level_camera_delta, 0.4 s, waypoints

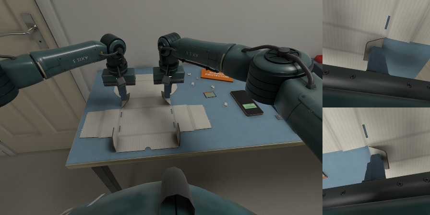R 26 411 471, -1 100 1, -100 -1 -9, 0. L -152 411 457, -2 100 -1, -100 -2 -9, 0. Base. Head 4 46. Camera 459, 0 72 70, 100 0 0

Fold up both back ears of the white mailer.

R491529499500499500500 L509529501500500500500 B500500500
